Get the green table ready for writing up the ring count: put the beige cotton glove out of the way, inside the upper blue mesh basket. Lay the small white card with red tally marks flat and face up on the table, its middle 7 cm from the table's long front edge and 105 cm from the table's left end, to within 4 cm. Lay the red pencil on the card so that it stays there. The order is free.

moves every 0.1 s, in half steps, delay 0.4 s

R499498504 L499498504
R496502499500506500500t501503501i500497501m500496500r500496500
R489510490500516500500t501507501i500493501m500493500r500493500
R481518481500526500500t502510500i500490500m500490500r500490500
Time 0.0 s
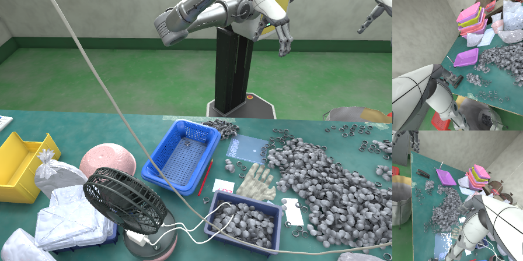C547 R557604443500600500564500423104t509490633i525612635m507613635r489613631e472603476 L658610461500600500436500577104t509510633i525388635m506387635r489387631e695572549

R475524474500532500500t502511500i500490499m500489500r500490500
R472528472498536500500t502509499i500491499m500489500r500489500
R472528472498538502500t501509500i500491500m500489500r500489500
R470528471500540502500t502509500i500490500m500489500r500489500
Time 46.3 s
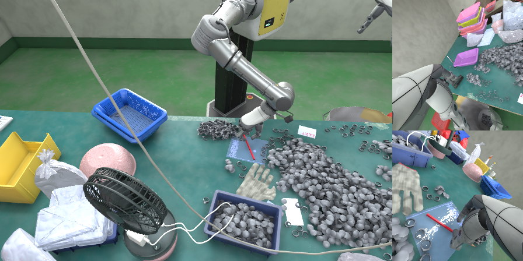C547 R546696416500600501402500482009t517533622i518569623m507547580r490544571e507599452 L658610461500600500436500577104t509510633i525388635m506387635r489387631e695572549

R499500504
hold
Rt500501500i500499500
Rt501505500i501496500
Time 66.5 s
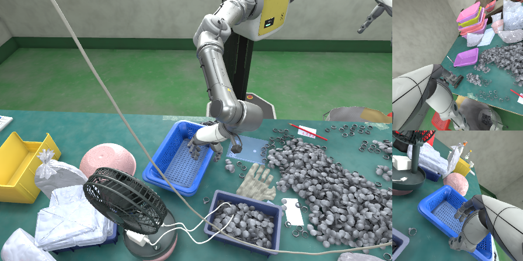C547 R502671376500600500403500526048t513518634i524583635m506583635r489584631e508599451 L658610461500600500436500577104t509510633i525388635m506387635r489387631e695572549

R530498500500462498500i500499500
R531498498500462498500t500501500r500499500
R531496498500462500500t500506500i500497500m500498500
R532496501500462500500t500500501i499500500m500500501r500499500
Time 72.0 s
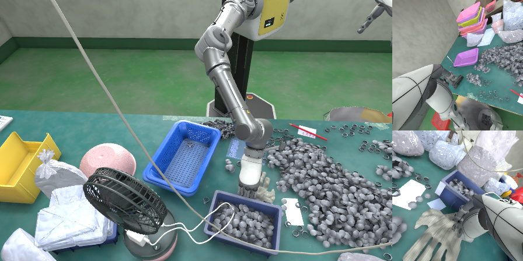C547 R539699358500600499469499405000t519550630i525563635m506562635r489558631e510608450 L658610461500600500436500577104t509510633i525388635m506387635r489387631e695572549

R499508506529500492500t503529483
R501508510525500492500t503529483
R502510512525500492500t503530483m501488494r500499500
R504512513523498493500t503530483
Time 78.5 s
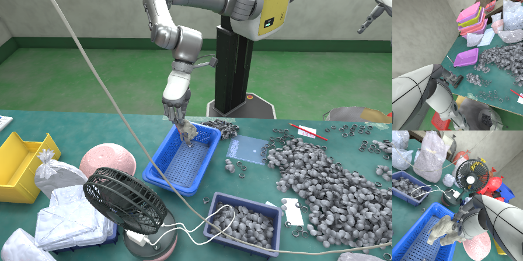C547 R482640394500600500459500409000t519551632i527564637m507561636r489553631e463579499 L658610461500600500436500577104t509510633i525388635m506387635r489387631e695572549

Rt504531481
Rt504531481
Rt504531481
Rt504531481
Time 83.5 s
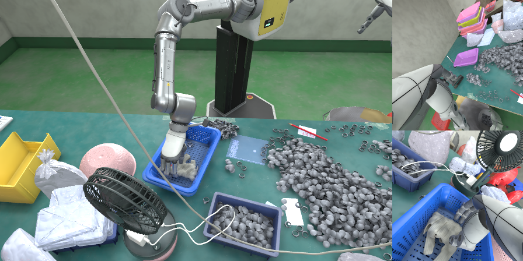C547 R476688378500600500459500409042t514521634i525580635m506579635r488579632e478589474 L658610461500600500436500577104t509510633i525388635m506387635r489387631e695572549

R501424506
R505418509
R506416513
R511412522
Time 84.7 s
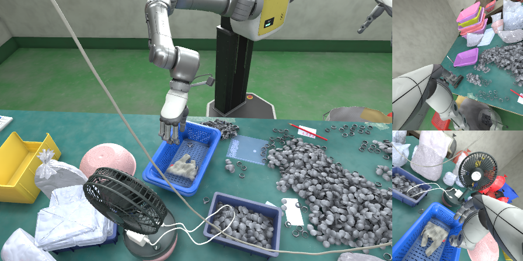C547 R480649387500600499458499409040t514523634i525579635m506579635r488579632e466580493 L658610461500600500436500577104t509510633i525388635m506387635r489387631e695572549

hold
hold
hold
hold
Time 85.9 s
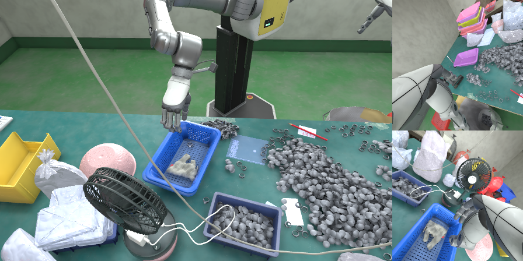C547 R482643391500600500459500409040t514523634i525579635m506579635r488579632e464580496 L658610461500600500436500577104t509510633i525388635m506387635r489387631e695572549

done
